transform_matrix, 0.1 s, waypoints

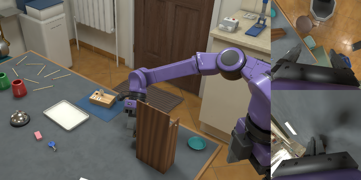R 554 -522 902, 30 60 -74, -61 -48 -63, 8. L 419 -63 1197, 0 0 -100, 0 100 0, 94. Camera 716 237 1672, -18 -79 -59, -98 22 1
right matrix: 0.736 -0.609 0.295 0.554 -0.638 -0.478 0.604 -0.522 -0.226 -0.633 -0.740 0.902; gripper: 0.008
left matrix: -1.000 0.003 0.001 0.419 0.003 1.000 -0.001 -0.063 -0.001 -0.001 -1.000 1.197; gripper: 0.094

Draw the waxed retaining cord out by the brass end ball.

right matrix: 0.669 -0.594 0.447 0.576 -0.739 -0.465 0.488 -0.554 -0.083 -0.657 -0.750 0.924; gripper: 0.000
left matrix: -1.000 0.003 0.002 0.419 0.003 1.000 -0.001 -0.063 -0.002 -0.001 -1.000 1.197
